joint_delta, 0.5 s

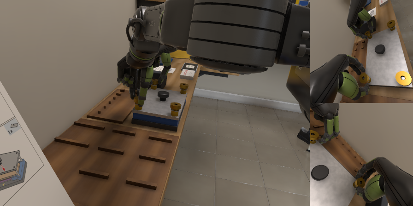R joints 102 49 -105 119 59 -63 68, 484 -144 72, 0 0 -100, 98 21 0, 15, tips 11 28 123, 25 57 125, 3 60 125, -10 42 57, -22 41 51. L joints 97 37 -100 102 92 -46 3, 487 38 74, 0 0 -100, -47 88 0, 35, tips 15 -22 124, 24 -72 126, 6 -72 125, -10 -40 66, -21 -40 59. Torso joints 336. Base. Camera 330 717 327, 15 -92 -35, -98 -20 10

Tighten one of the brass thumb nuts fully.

R497483506503484450576486t510527489i497487494m503484492r500502499l500500499 L500500500500500500500499t501500500i500500500m500500500r500499499l500500499 B500500500
